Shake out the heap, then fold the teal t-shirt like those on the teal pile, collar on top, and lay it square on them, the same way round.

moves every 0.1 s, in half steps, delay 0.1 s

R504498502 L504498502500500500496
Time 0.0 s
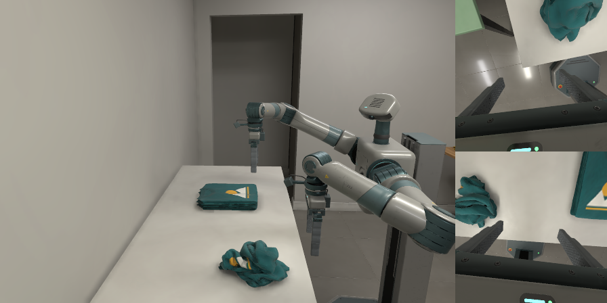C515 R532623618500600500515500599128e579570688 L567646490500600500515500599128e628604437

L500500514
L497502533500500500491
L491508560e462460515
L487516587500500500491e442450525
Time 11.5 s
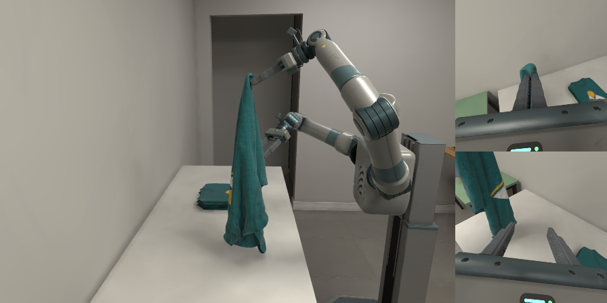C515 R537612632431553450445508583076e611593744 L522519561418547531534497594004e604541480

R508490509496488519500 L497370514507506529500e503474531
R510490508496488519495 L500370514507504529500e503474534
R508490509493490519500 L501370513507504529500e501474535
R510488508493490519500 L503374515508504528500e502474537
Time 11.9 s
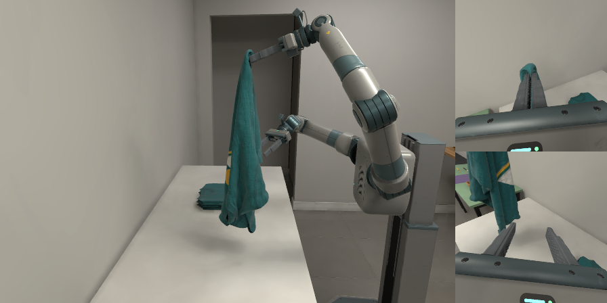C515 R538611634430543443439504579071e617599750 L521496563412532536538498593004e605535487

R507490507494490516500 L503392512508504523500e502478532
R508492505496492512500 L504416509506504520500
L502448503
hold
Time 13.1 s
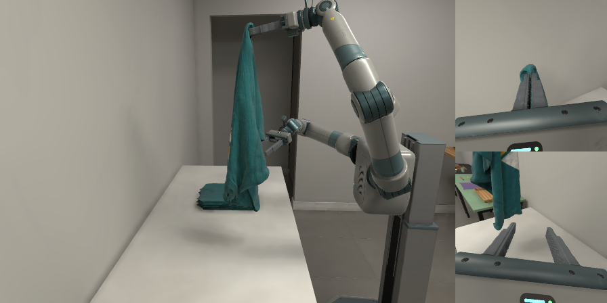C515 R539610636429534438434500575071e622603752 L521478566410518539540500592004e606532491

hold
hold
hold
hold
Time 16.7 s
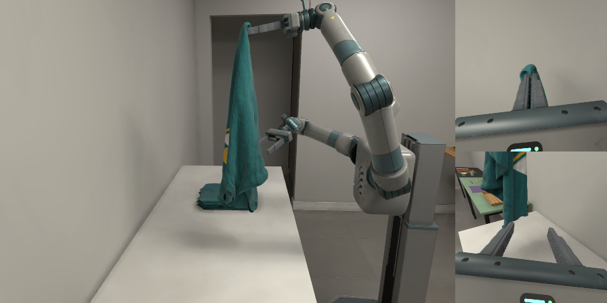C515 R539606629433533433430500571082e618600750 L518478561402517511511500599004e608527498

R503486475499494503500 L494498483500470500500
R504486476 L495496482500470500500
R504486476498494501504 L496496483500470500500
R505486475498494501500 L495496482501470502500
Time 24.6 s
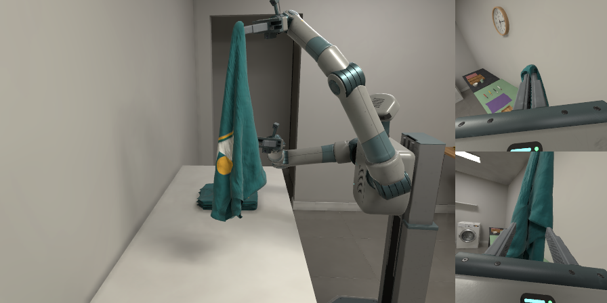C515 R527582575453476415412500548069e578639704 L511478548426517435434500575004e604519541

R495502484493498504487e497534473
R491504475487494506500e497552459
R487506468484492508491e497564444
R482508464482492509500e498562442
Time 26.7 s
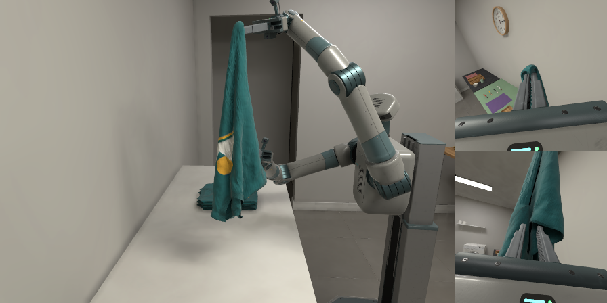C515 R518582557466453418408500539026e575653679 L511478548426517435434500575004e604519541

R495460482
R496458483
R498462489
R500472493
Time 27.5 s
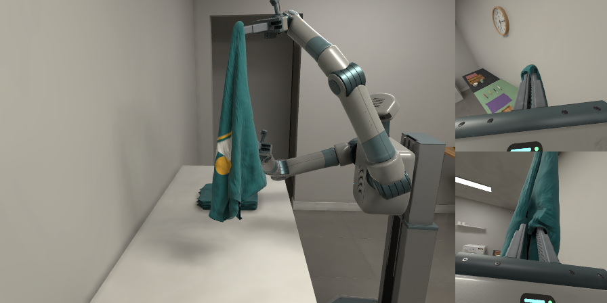C515 R516572552466453418408500539026e571645674 L511478548426517435434500575004e604519541

hold
hold
hold
hold
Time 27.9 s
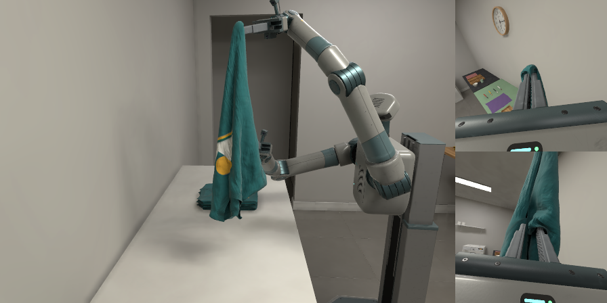C515 R516572552466453418408500539026e571645674 L511478548426517435434500575004e604519541

hold
hold
hold
hold
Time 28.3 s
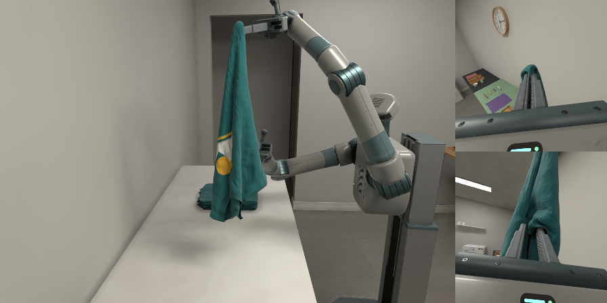C515 R516572552466453418408500539026e571645674 L511478548426517435434500575004e604519541

hold
hold
hold
hold
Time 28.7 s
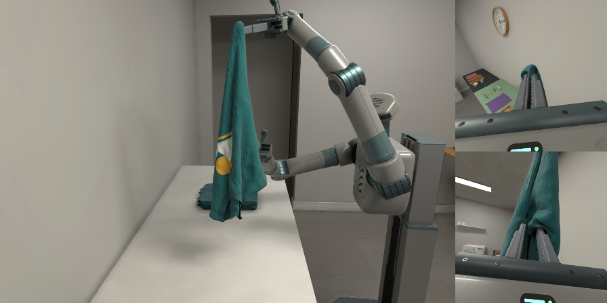C515 R516572552466453418408500539026e571645674 L511478548426517435434500575004e604519541

hold
R502492499
R501488494498500501490
R501488494
hold
R502496499500500500500
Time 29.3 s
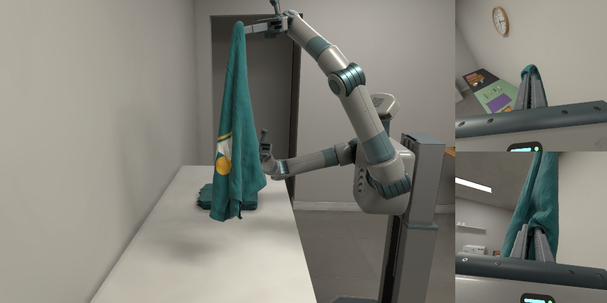C515 R516571551466453419408500539016e571645673 L511478548426517435434500575004e604519541

hold
R503498501500500500492
R504498502
hold
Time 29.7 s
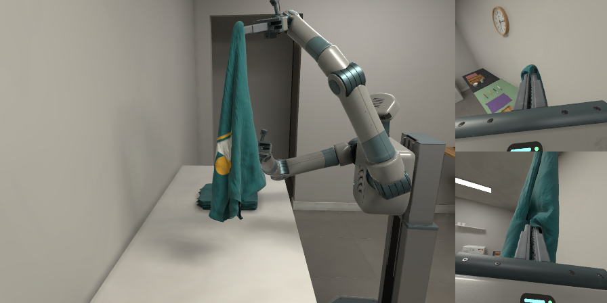C515 R516571551466453419408500539006e571645672 L511478548426517435434500575004e604519541

hold
R503498501500500500495
hold
R503498501
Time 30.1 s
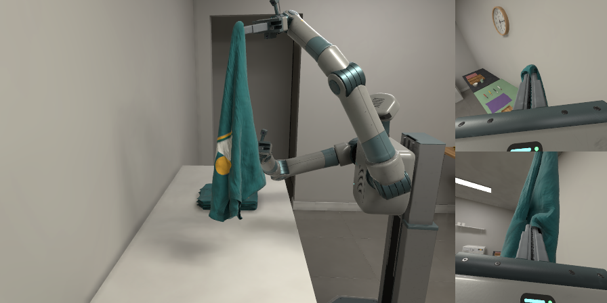C515 R516571551466453419408500539002e571645672 L511478548426517435434500575004e604519541

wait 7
R504498502
hold
hold
R505496511502502499500 L503498501500502500500
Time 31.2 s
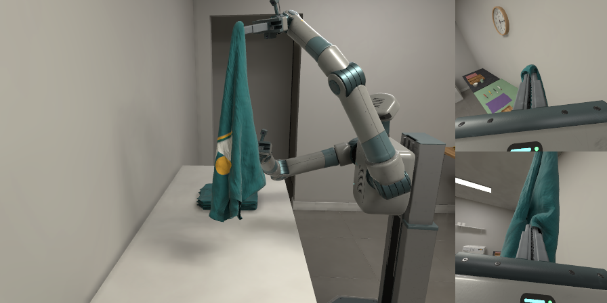C515 R516571551466453419408500539002e571645673 L511478548426517435434500575004e604519541

R506496520503502498500 L503498501500504500500
R506494532505504497500 L504500500501506497500
R510494541506506494500 L506500501501508497500
R511492550507506493500 L506502501500512496500
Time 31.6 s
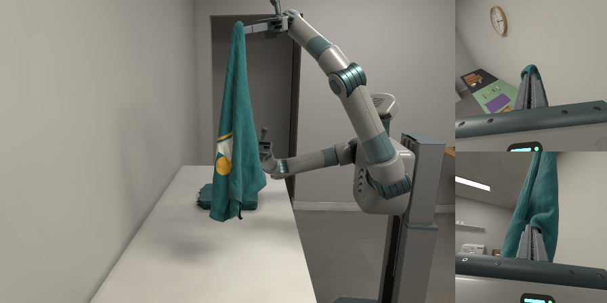C515 R516571555463455418409501541002e571644677 L511478548424518437436500577004e605519539

R513492561509508492500 L504504502500514496500
R512490571509510492500 L504506500501516494500
R515490578511512491500 L504510500501518494500
R515488586512512490500 L504514500501522494500
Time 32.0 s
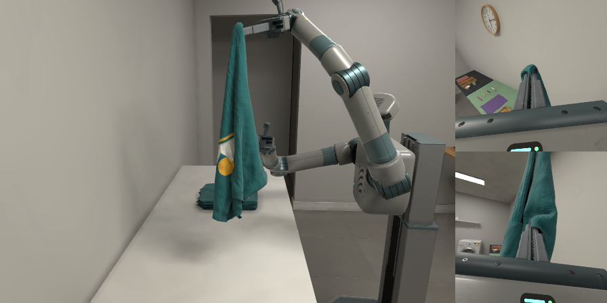C515 R517570564458461418411503545002e572643684 L511479548421520443442502581004e605518535

R516484592513512487500e519462588 L504516500500524493500
R516480592515514486500e521454591 L504518500502524492500
R516478592515514486500e522442586 L504520500502524492500
R515474590515514486500e525434586 L503522498502524492500
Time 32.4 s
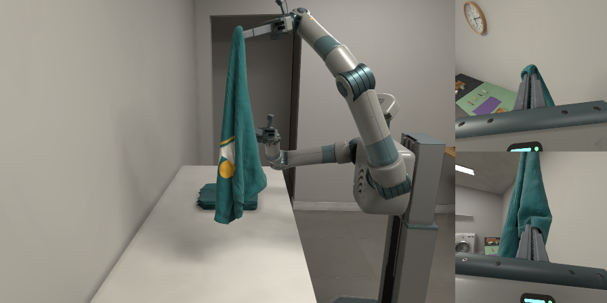C515 R520567581448471419415506552002e576636700 L511483547414525455454504589004e606520523

R514474588516514487500e528428584 L503524498502526492500e501512442
R513472587516514485500 L503526498502526492500
R514470584517514486500 L503528498502524492500
R514470581515514486500 L503530498502524492500
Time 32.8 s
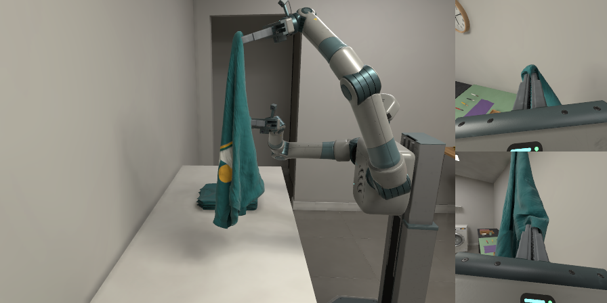C515 R521564593441481421419508558002e579627711 L511487547410529466466505594004e607521516

R512468578515514486500 L503530498500524493500
R511468576515514486500 L503532498502524492500
R512464573516514487500 L502532496503526493500
R511462569516516487500 L502534496502526492500
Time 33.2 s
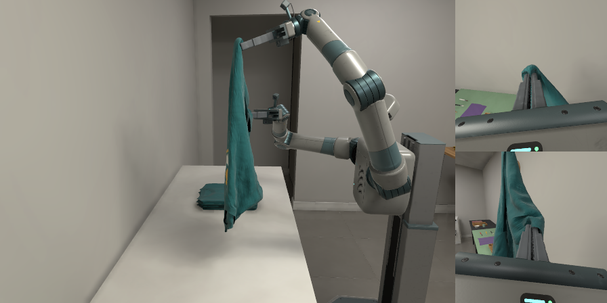C515 R523559606434492425425509565002e586614722 L511492547408533478479505598004e606524507

R510458567515516486500 L504534495502526492500
R510456563516516485500 L505536497500524493500
R507456559516514485500 L505536497502524492500
R508454557515514486500 L503538498502524492500e493530452
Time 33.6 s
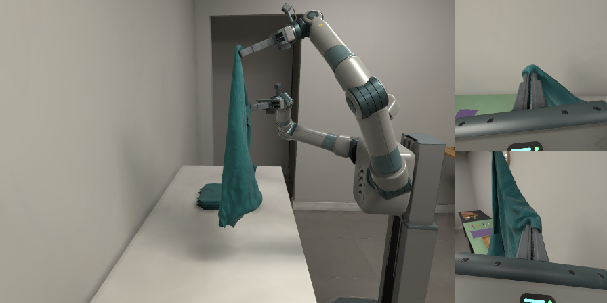C515 R524552617428504431431508572002e592601728 L511498546407537491493505600004e604529498

R508452552515514486500 L502538496502524492500
R507450548515516486500 L502540496502524492500
R507448543516516487500 L502540496502526492500
R505448537516516487500 L503542498502526492500
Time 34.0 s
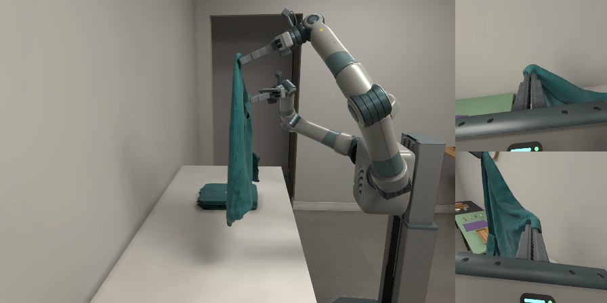C515 R525545626424516437438508578002e596589730 L511504546409541504506504600004e603534490

R505448533516514487500 L502544496502526492500
R504446528515514486500 L502544496501524494500
R505446526515514486500 L504544495500524493500
R504448521515514486500 L504542495500524493500
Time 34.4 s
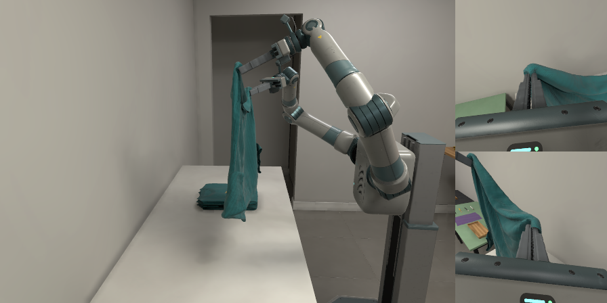C515 R525536631421528446445505584002e599574726 L511513545413545518522503598004e601542481

R504450517514514489500 L505540497502522492500
R502454511512514490500 L504538500503520493500
R501460509511512491500 L503534498501518494500e495530474
R502466506509510492500 L503528501501516494500
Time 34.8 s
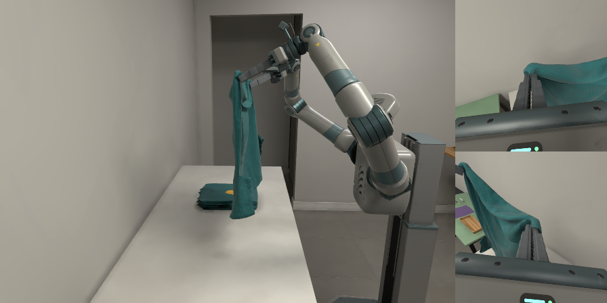C515 R525529633419536453451502587002e600565722 L511519545417548527532501595004e600546477

R502472503508508495500 L504524500501514497500
R504476502507508496500 L503518501501510497500
R503480501 L503514501501508497500
L503508501
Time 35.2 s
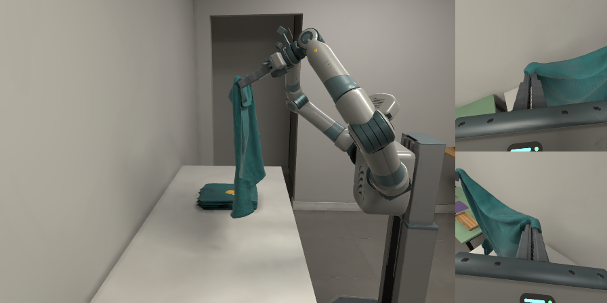C515 R525524634419542459455500589002e601557716 L511523544420550534539500592004e599551473

hold
R502496503
hold
hold
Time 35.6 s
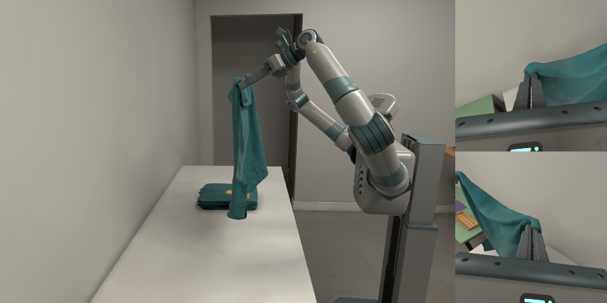C515 R525524633419542460456500590002e601557715 L511524544421550535540499592004e599551473

hold
hold
L504496502
hold
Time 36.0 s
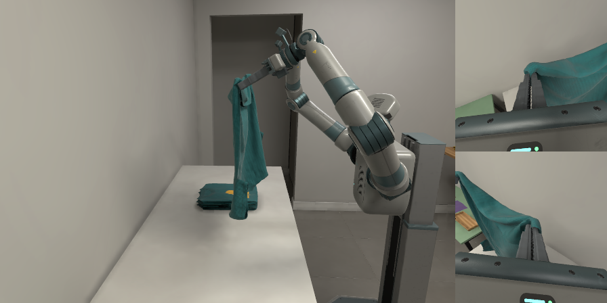C515 R525524634419542460456500590002e601557715 L511524544421550535540499592004e599551473

L505496504
hold
hold
hold
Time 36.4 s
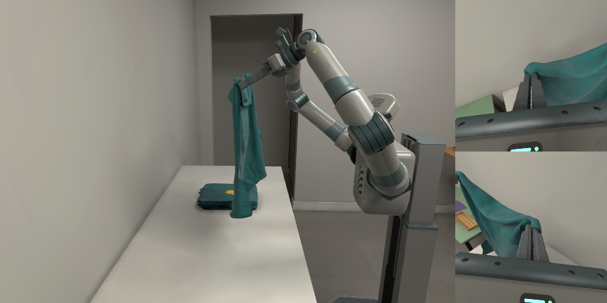C515 R525524634419542460456500590002e601557715 L511524544421550535540499592004e599551473

hold
hold
hold
hold
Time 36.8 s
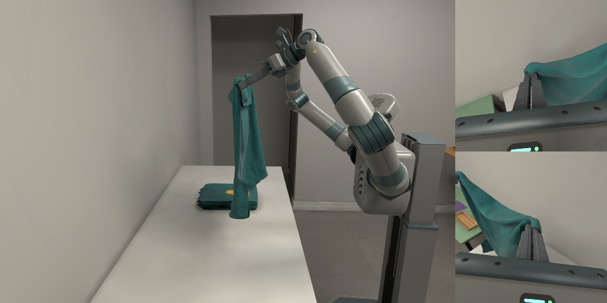C515 R525524634419542460456500590002e601557715 L511524544421550535540499592004e599551473

hold
hold
hold
hold
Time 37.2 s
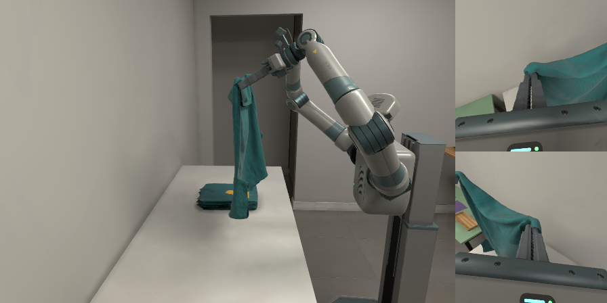C515 R525524634419542460456500590002e601557715 L511524544421550535540499592004e599551473

hold
hold
hold
hold
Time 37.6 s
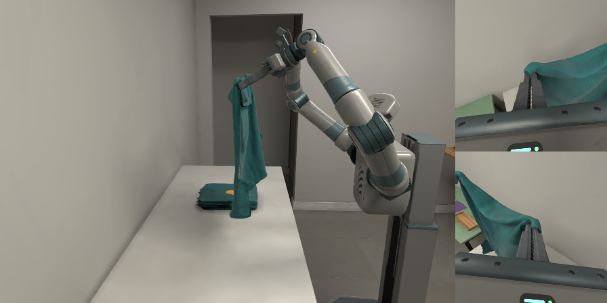C515 R525524634419542460456500590002e601557715 L511524544421550535540499592004e599551473

hold
hold
hold
hold
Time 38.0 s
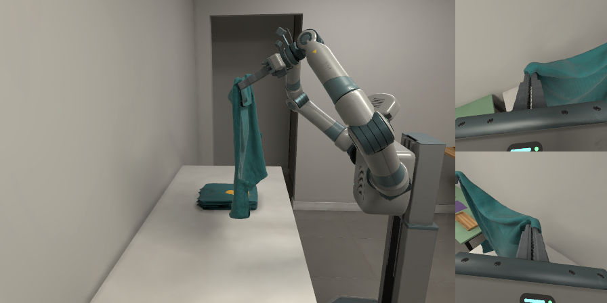C515 R525524634419542460456500590002e601557715 L511524544421550535540499592004e599551473

hold
hold
hold
hold
hold
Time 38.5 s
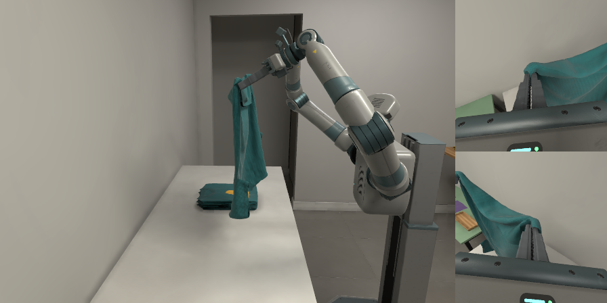C515 R525524634419542460456500590002e601557715 L511524544421550535540499592004e599551473

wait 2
R506500501500502500500 L506496501499502503500
R516506499500504500500 L517486496502504506500
R531512497500508500500 L528472489504508509500
R552520492500514500500 L549454480507514515500
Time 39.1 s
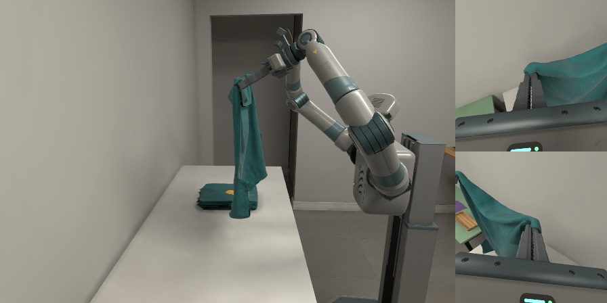C515 R525524634418542460456500590002e602557715 L511524544421550535541500591004e599551473

R565526489502518499500 L562442474509518518500
R563526490502516499500 L561444473508518516500
R548516493502514499500 L546448480507514515500
R513476501 L512434492e504480514
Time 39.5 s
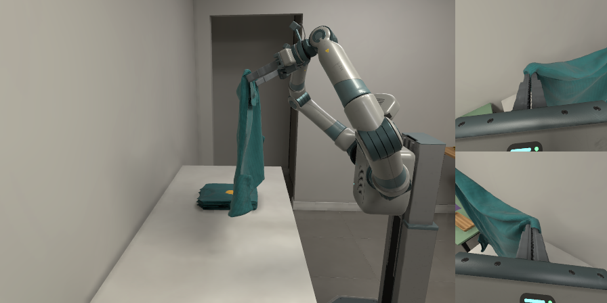C515 R534528632415542467464500593002e604555717 L520516540420541544548500588004e603554467

R478434507 L477412505e490450551
R455400512 L455390512e479424585
R448384512 L447382513e474416607
R448384512 L447380510e477414619
